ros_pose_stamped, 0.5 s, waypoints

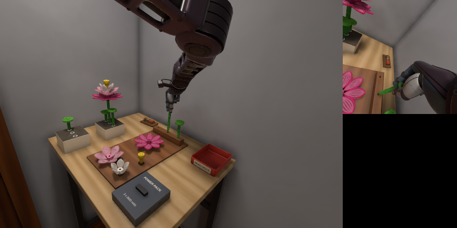R 540 -360 149, 0 -1 -100, 96 28 0, 4, tips 12 27 105, 20 42 106, 5 46 105, -8 33 52, -17 33 47. Base. Camera -127 -368 402, 92 0 -38, 3 -100 7
pose: {position: {x: 0.5403, y: -0.3604, z: 0.1488}, orientation: {x: 0.598, y: 0.801, z: -0.002, w: 0.003}}
gripper: {position: 0.0043}
thumb: {thumb_x: 0.0115, thumb_y: 0.0269, thumb_z: 0.1048}
index: {index_x: 0.0200, index_y: 0.0421, index_z: 0.1056}
middle: {middle_x: 0.0051, middle_y: 0.0455, middle_z: 0.1050}
ring: {ring_x: -0.0081, ring_y: 0.0335, ring_z: 0.0520}
little: {little_x: -0.0172, little_y: 0.0329, little_z: 0.0474}
base: {forward: 0.0000, left: 0.0000, turn_left: 0.000}

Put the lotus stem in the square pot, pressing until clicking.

pose: {position: {x: 0.5402, y: -0.3599, z: 0.1982}, orientation: {x: 0.600, y: 0.800, z: 0.000, w: -0.001}}
gripper: {position: 0.0000}
thumb: {thumb_x: 0.0150, thumb_y: 0.0408, thumb_z: 0.1008}
index: {index_x: 0.0192, index_y: 0.0389, index_z: 0.1044}
middle: {middle_x: 0.0045, middle_y: 0.0423, middle_z: 0.1038}
ring: {ring_x: -0.0081, ring_y: 0.0334, ring_z: 0.0491}
little: {little_x: -0.0175, little_y: 0.0330, little_z: 0.0445}
base: {forward: 0.0009, left: 0.0001, turn_left: -0.001}
